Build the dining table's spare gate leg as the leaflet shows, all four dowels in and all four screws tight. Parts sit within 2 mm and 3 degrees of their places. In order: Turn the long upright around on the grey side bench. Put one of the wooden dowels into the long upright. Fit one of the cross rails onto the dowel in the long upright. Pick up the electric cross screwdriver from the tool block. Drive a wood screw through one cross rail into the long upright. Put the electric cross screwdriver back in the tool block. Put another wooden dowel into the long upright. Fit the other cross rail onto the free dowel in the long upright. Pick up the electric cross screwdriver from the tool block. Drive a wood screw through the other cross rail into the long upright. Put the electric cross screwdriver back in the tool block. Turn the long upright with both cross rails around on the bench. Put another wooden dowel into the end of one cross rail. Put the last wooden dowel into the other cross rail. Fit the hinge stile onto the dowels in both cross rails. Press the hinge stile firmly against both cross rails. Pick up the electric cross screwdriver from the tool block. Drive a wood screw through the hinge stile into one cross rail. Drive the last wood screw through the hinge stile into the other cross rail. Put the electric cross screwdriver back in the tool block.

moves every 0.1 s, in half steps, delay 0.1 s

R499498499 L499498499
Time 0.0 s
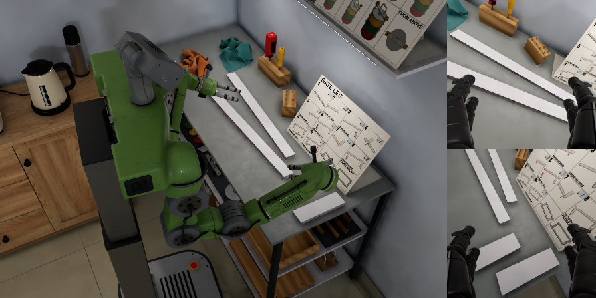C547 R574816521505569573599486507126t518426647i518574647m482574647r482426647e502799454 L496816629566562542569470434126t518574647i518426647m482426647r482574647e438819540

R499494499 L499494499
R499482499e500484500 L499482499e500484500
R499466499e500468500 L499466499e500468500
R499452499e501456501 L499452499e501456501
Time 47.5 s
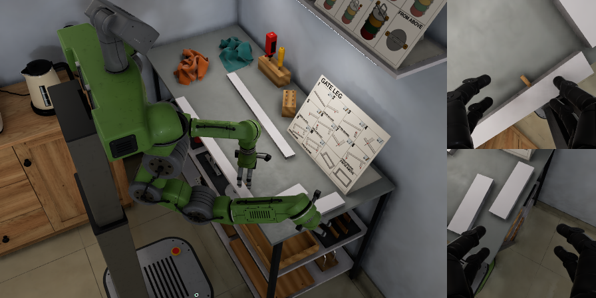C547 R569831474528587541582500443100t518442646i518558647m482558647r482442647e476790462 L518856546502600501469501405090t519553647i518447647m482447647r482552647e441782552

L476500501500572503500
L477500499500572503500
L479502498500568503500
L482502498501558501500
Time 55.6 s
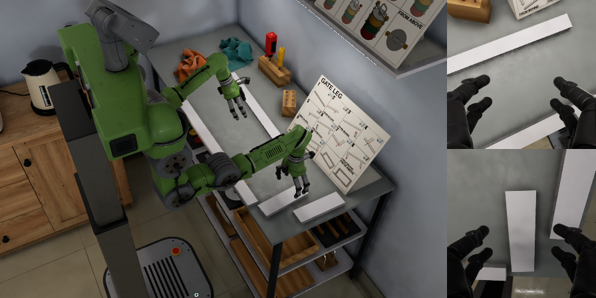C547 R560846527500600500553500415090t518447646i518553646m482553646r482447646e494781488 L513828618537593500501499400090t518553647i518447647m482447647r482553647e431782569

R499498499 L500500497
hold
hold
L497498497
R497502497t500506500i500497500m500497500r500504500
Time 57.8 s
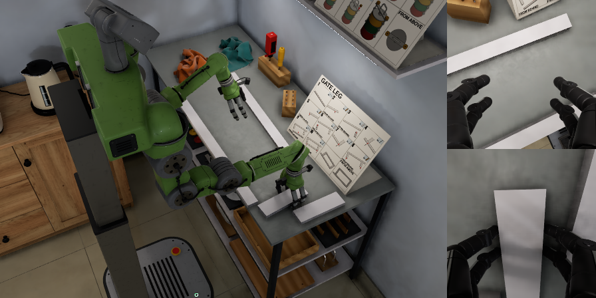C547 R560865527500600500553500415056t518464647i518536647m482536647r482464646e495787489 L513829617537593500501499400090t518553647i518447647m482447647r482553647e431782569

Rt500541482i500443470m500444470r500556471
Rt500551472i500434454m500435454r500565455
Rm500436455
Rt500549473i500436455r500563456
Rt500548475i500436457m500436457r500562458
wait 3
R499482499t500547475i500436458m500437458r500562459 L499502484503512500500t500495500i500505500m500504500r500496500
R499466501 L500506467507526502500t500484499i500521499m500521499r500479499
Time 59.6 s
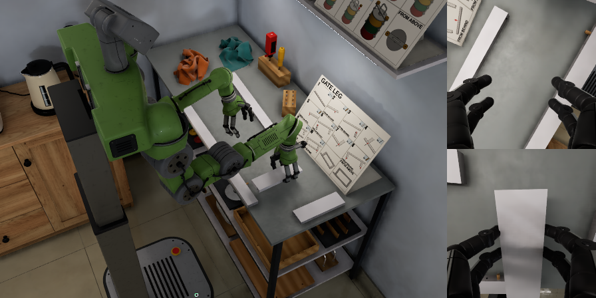C547 R553851553500600500547500412053t519467645i518535646m482535646r482466645e497777504 L514835592531595491432515428084t518550647i518450647m482450647r482550647e426787562

R482520560 L491516432510558499500
R489532529503502500500 L491516432510558499500
R496536507 L490518430510560499500
R499530499 L490518430511560498500
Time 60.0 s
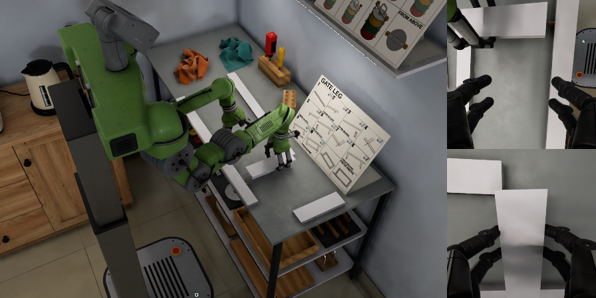C547 R550855565500600500545500411052t519467645i518535646m482535646r482466645e498775510 L513839580527595487411520459084t518550647i518450647m482450647r482550647e424788559

R500516497 L487518433511560498500
L487516436510560499500
R499498499 L487516436509560497500
L484518436509560497500
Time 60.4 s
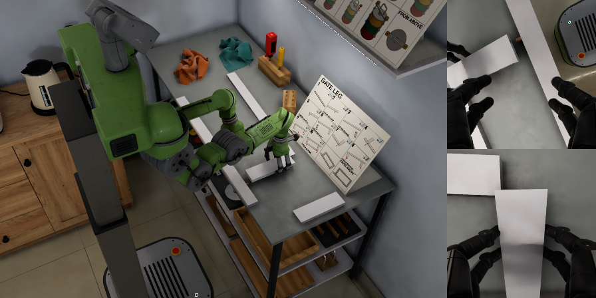C547 R550860565500600500545500411052t519467645i518535646m482535646r482467645e499777511 L510843564521597485403523509084t518550647i518450647m482450647r482550647e421791557

L484518436509560497500
L482518437507560499500
L482516437506560497500
L478518438507558496500
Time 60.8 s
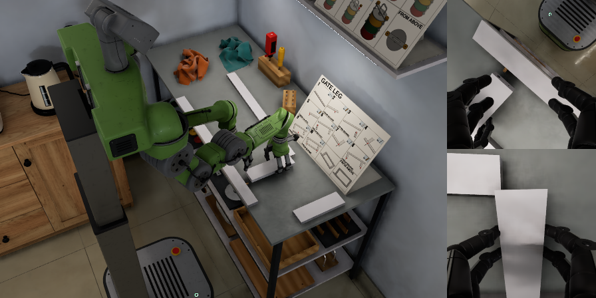C547 R550860565500600501545501411052t519467645i518535646m482535646r482467645e499777511 L507847551516597483417522551084t518550647i518450647m482450647r482550647e420793555

L478518441507558496500
L479516446506556497500
L485512454503546497500
L486510464503534497500
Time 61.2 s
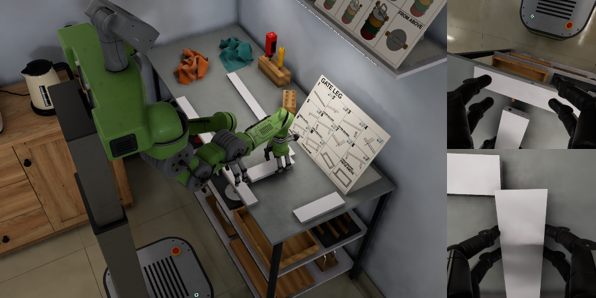C547 R550860565500600501545501411052t519467645i518535646m482535646r482467645e499777511 L503851539511598482445521581084t518550647i518450647m482450647r482550647e419795554

L492506480501520499500
hold
L499498499
hold
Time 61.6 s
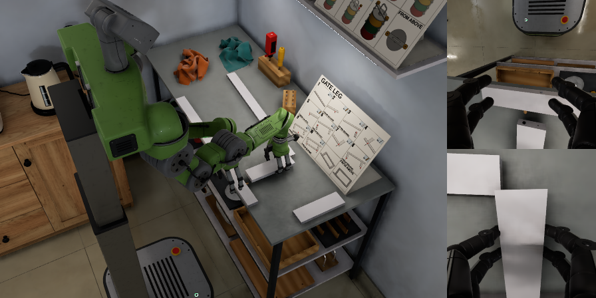C547 R550860565500600501545501411052t519467645i518535646m482535646r482467645e499777511 L501852536509598482456520587084t518550647i518450647m482450647r482550647e419795554

R500498497 Lt500496500i500503500m500503500r500497500
R502498493497504500500 L497504497t500494500i500505500m500505500r500495500
R503498489497508500500e503504497 L494510497m500505500
R500502492e502514496 L493516496i500505500m500505500r500495500e499504501
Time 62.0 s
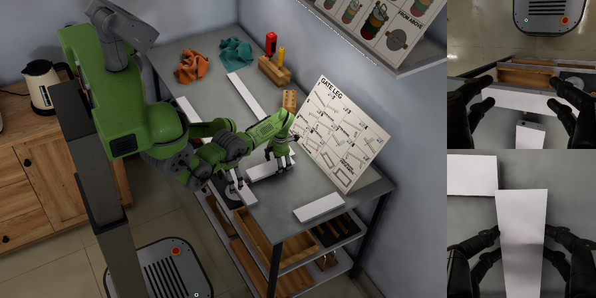C547 R551860564500600499544500410052t519467645i518535646m482535646r482467645e499777511 L501853535509598482455521587077t518546647i518453647m482453646r482547647e419795554

R497508494 L489518494i500505500m500505500r500495500
R499510499 L489520494i500505500m500505500r500495500
R497512497 L489522494t500498500i500505500m500505500r500495500
R496512498 L493520496t500496500i500505500m500505500r500495500
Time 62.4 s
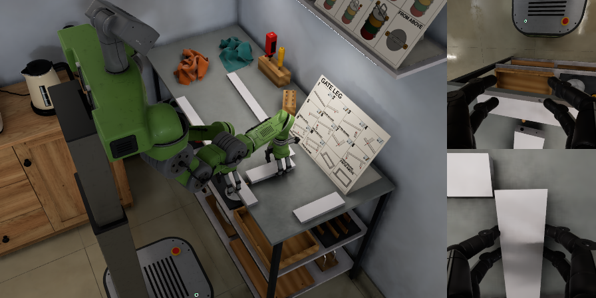C547 R551862564500600499542499409052t519467645i518535646m482535646r482467645e499779510 L499857535509598482455520587069t518544647i518459647m482459646r482541647e417796554

R496512498 L496518496t500496500i500505500m500505500r500495500
R496508498 L499516499t500495500i500505500m500505500r500495500
R497504497 L500518500t500495500i500505500m500505500r500495500
R493502498500498500500 L501516501t500495500i500505500m500505500r500495500
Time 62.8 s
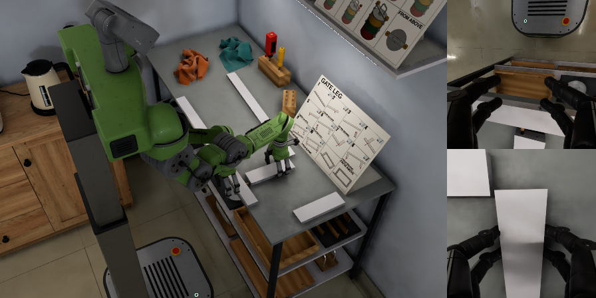C547 R550865564500600499542499409052t519467645i518535646m482535646r482467645e499780511 L499861534509598482455520587059t518539647i518464647m482464647r482536647e416797554

R493498501500496500500 L503514500t500495500i500505500m500505500r500495500
R491498503500494500500t500546476i500437458m500437459r500561460 L501510499t500495500i500505500m500505500r500495500
R491498503500494500500 L500508500t500495500i500505500m500505500r500495500
R493498501 L500504500t500495500i500505500m500505500r500495500
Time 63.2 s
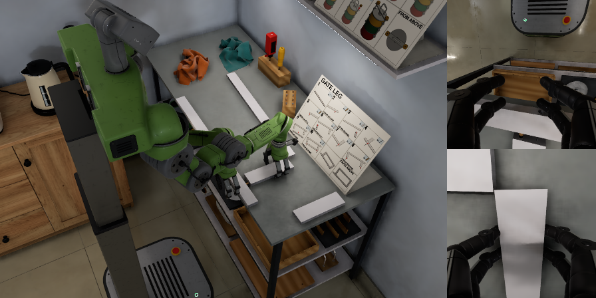C547 R549865564500600499545499411052t519467645i518535646m482535646r482467645e498780511 L500864534509598482455520587047t518533647i518469647m482469647r482531647e417798554

Lt500494500i500505500m500505500r500495500
Lt500494500i500505500m500505500r500495500
Lt500494500i500505500m500505500r500495500
Lt500494500i500505500m500505500r500495500
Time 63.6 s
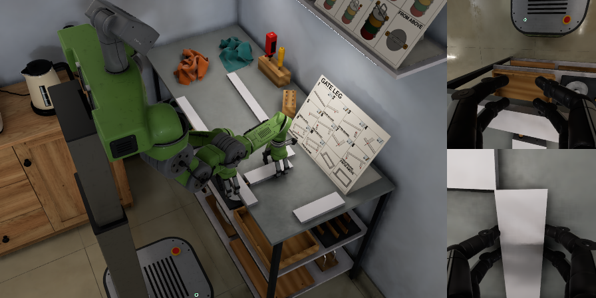C547 R549865564500600499546499411052t519467645i518535646m482535646r482467645e498780511 L500864535509598482455521587033t518525647i518476647m482476647r482524647e417799554

Lt500494500i500505500m500505500r500495500
Lt500494500i500505500m500505500r500495500
Lt500494500i500505500m500505500r500495500
R496498498 Lt500494500i500505500m500505500r500495500
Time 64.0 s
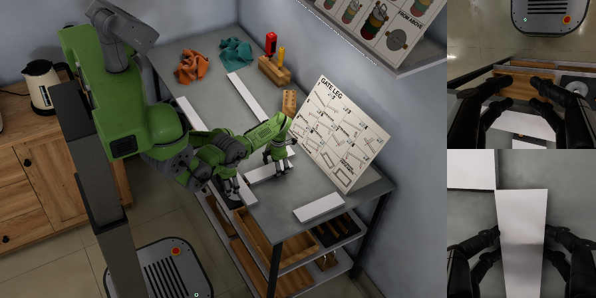C547 R549865564500600499546499411052t519467645i518535646m482535646r482467645e498780511 L500864535509598482455521587021t518518647i518481647m482481647r482519647e417799554

R493498496 L500498500t500494500i500505500m500505500r500495500
R490500495 L503498500t500494500i500505500m500505500r500495500
R489500494 L504498502t500494500i500505500m500505500r500495500
R488500492 L504498502t500494500i500505500m500505500r500495500
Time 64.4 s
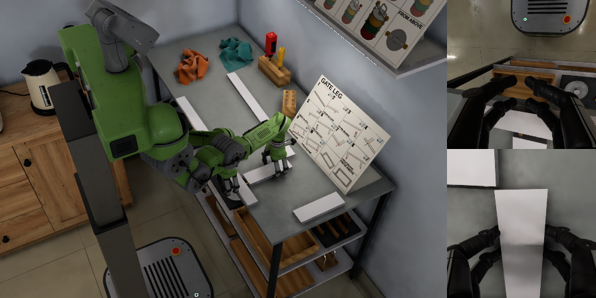C547 R547865564500600499546499411052t519467645i518535646m482535646r482467645e497781510 L500864535509598482455521587006t518510647i518487647m482487647r482513647e418799554

R486502491 L504496502t500494500i500505500m500505500r500495500
R485502492 L504496502i500505500m500505500r500494500
R485504492 L507496502i500506500m500506500r500494500
R483504491 L508496503t500494497i500508496m500509496r500491496
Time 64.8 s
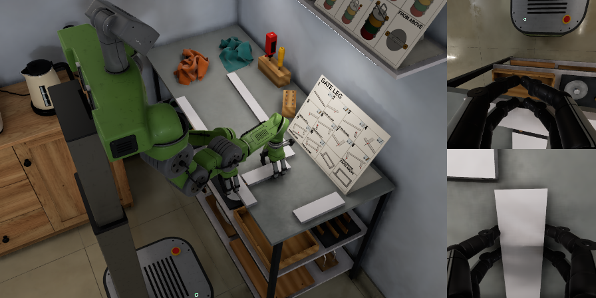C547 R546865563500600500546500411052t519467645i518535646m482535646r482467645e495782508 L501864535509598482455520587000t518505647i518491647m482490648r482510648e418798554

R482506489 L510496505t500479487i500530481m500532481r500468480
R482506489 L511496503t500467476i500544464m500546463r500454463
R482506489 L513494502t501457459i500554437m500553439r500447438
hold
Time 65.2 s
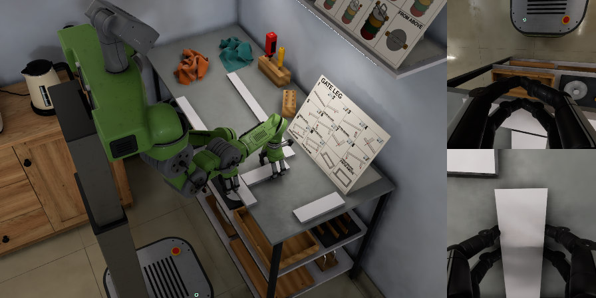C547 R545865562501600500546500411052t519467645i518535646m482535646r482467645e494783507 L501864536508598482455520587000t518502645i518493646m482497645r482505645e419798554

Lr500447439
Ri500437459 Li500554438
Lt499460462
hold
L514492503t500460462
R483508491
L515492505
R482510489 L515492505
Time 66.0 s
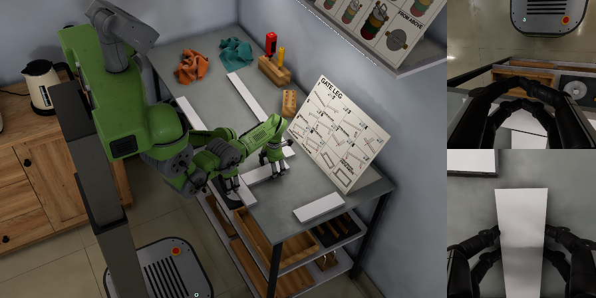C547 R545865562501600500546500411052t519467645i518535646m482535646r482467645e493783507 L501864536508598482455520587000t518501644i518493646m482497644r482505645e419798554

R481510488 L517492506
R481510488 L518490505
R481512488 L520490506
R478512488 L520490506
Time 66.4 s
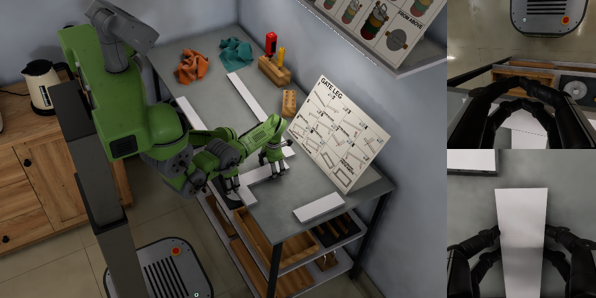C547 R544865562501600500546500411052t519467645i518535646m482535646r482466645e493783507 L501864536508598482455520587000t518501644i518493646m482497644r482505645e420798554

R476514486 L521490508
hold
L522488506
R475514485
hold
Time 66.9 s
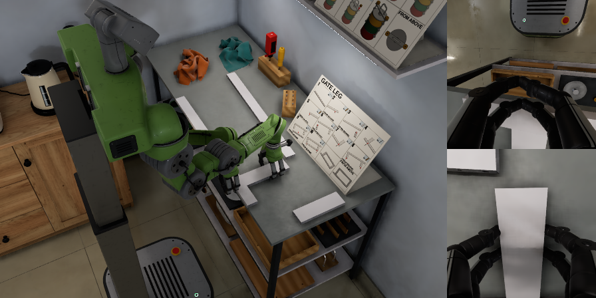C547 R544865562502600501546500411052t519467645i518535646m482535646r482467645e493784506 L501864536507598482455520587000t518501644i518493646m482497644r482505645e420798554

Lm500550441
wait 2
R479514487 L520490506
R481512488 L517490506
R485508490 L513492505
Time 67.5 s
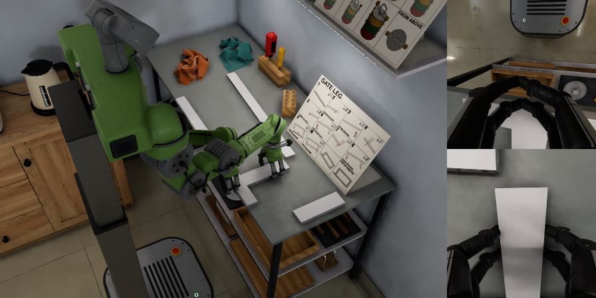C547 R544865562501600500546500411052t519467645i518535646m482535646r482467645e493783507 L501864536507598482455520587000t518501644i518493646m482497644r482505645e420798554

R488506492 L510494502
R490504493 L503496500
R493500496 L497496497
R497498497 L489496494
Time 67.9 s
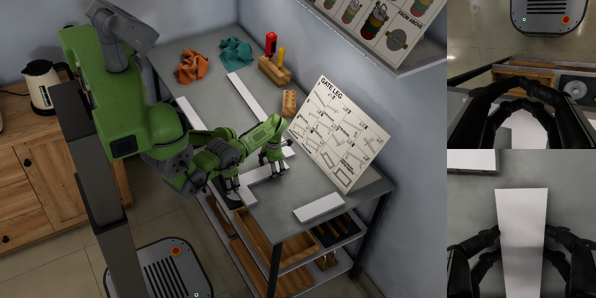C547 R544865562500600500546500411052t519467645i518535646m482535646r482466645e494783507 L501864536509598482455520587000t518501644i518493646m482497644r482505645e418798554

R499496499 L483490491t500461463i500554440m500550443r500448442
L481474488t500475480i500542464m500538467r500460466
R500498500t500537484i500447474m500447474r500551474 L482456489t500509499i500508493m500503495r500494494
Rt500513497i500479496m500479496r500520496 L489434494t500541503i500464501m500460503r500538502
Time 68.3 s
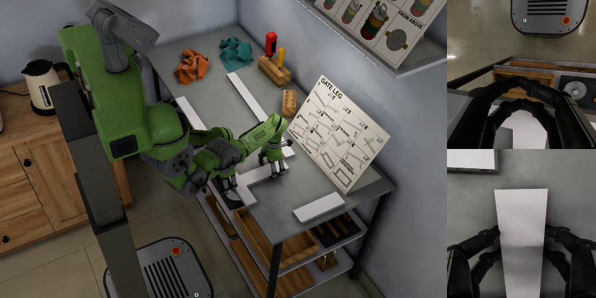C547 R544865562500600499546499411052t519467645i518535646m482535646r482467645e494783507 L498862534509598482455521587000t518501644i518493646m482497644r482505645e416798554

Rt500499500i500500501m500500501r500500501 L493422498t500543502i500457502m500456502r500543502
Rt500499500i500501500m500501500r500499500 L497426497
R499496499t500499500i500501500m500501500r500499500 L499440499t500514499
R497480497t500499500i500501500m500501500r500499500 L500466500
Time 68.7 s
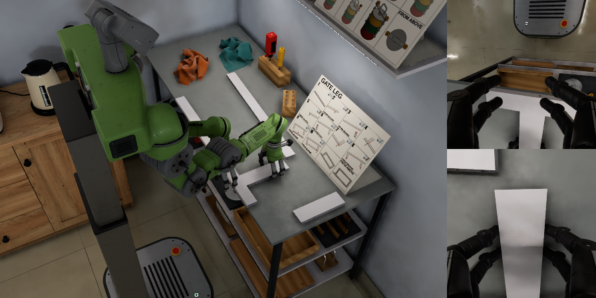C547 R544865562500600499546499411058t519464646i518538646m482538647r482464646e494782508 L497846533510598482455521587074t518546647i518456647m482456647r482544647e414792555

R497458497t500495500i500504500m500504500r500495500e492496491 Lr500502500
R493436496t500488501i500511500m500511500r500488500e488492487 L497498497
R488424492i500510500m500510500 Le503504500
R483418491i500506500r500493500
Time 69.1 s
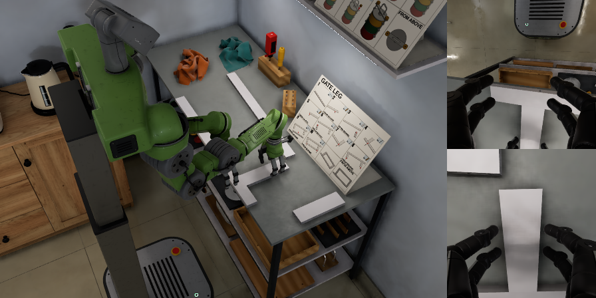C547 R544855562500600500546500411073t519456646i518544647m482544647r482456646e491781505 L497843534509598482455521587080t518548647i518452646m482452646r482548647e415791555

R482420489t500498500i500502500m500502500
R485430492
R488446492
R493470496
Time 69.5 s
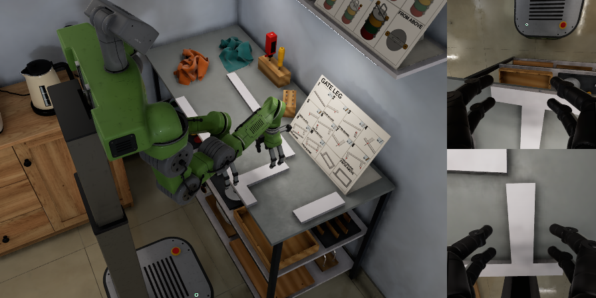C547 R540840560501600500546500411080t519452647i518548647m482548647r482452646e489776502 L497843533509598482455521587080t518548647i518452646m482452646r482548647e415792555

R496488498
hold
hold
B500501499
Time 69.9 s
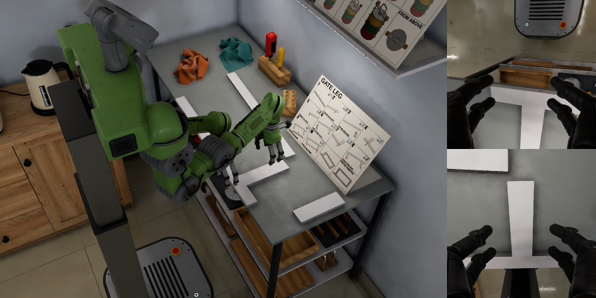C547 R540837560500600499546499411080t519452647i518548647m482548647r482452646e489775503 L497843533509598482455521587080t518548647i518452646m482452646r482548647e415792555

B501507493
B504519482
B507532469
B510543458
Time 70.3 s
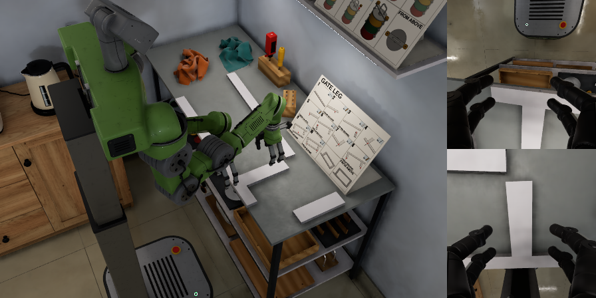C547 R541837559500600500543500410080t519452647i518548647m482548647r482452646e487775506 L497843534509598482458520589080t518548647i518452646m482452646r482548647e416792562

L497500511 B512552449
B514557444
B515558443
B514555445
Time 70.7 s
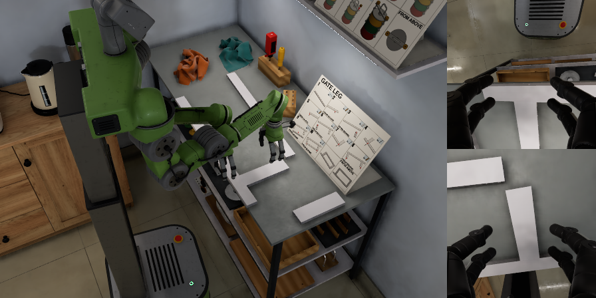C547 R543837563500600499531499405080t519452647i518548647m482548647r482452646e484775515 L496843544506598480470521593080t518548647i518452646m482452646r482548647e419792578

B512549450
B510541459
B507530471
B503516483
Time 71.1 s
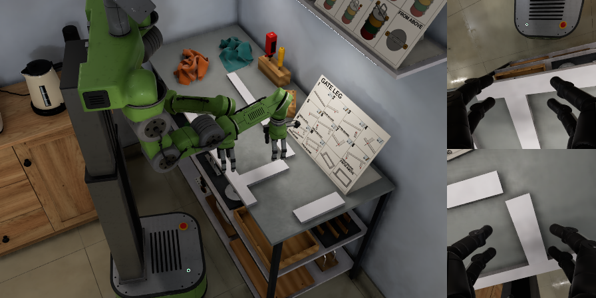C547 R547837566500600499517499401080t519452647i518548647m482548647r482452646e481775526 L498843554503598479484521596080t518548647i518452646m482452646r482548647e427792598

hold
hold
hold
hold
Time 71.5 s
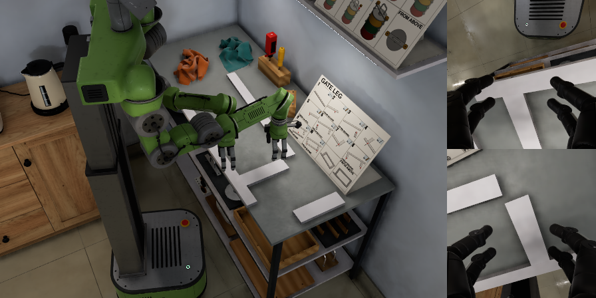C547 R547837565500600499514500401080t519452647i518548647m482548647r482452646e480775528 L498843554503598480487520597080t518548646i518452646m482452646r482548647e428792602

hold
hold
hold
hold
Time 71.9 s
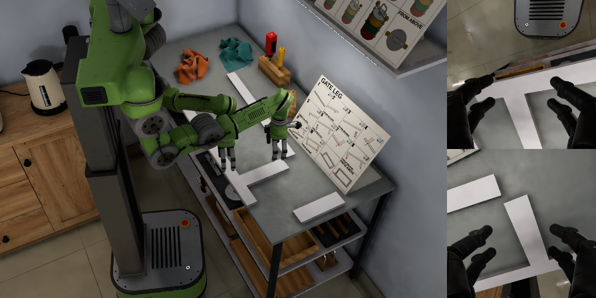C547 R548837565500600499514499401080t519452647i518548647m482548647r482452646e480775528 L498843555503598480487521597080t518548646i518452646m482452646r482548647e428792602

hold
R501494472502496496500t500498500i500503500m500503500r500497500 L527496511493488501500t500502500i500497500m500498500r500502500
R505490444505490490500t500495500i500505500m500505500r500495500 L556492527486474502500m500497500
R509488415506484486500r500495500 L585490544480460505500t500502500
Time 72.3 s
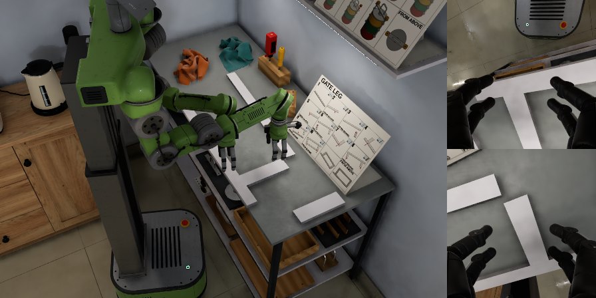C547 R548837562502600500516500401082t519451647i518549647m482549647r482451646e478777525 L502842556503597476481524595082t518549647i518451646m482451646r482549647e430792601

R509486398506480483500 L600488552477452505500
R511484386506478480500 L604486564473446503500
R513484382506478480500 L595484575472444502500
R513482382506478480500e463528452 L576486590472444502500e519498509
